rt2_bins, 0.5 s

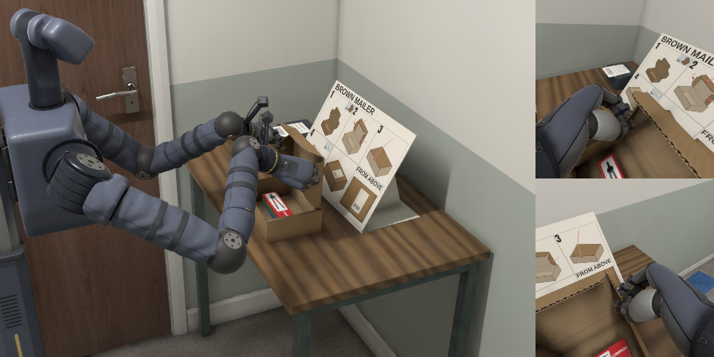R 657 -71 178, 50 49 -71, 71 -70 1, 3, tips 19 38 124, 23 61 128, 4 51 125, -10 43 55, -22 42 51. L 662 114 177, 69 -18 -70, -27 -96 -1, 2, tips 19 -41 124, 24 -62 127, 7 -56 126, -10 -43 56, -22 -42 51. Base. Camera -77 -1608 1140, 33 81 -49, 93 -38 0

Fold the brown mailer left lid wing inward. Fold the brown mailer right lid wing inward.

0 128 125 129 128 128 130 255 130 130 127 128 128 128 128 130 129 128 128 128 128 128 128 127 130 129 128 128 133 255 128 129 129 128 128 128 128 128 128 128 128 128 128 128 128 128 128 128
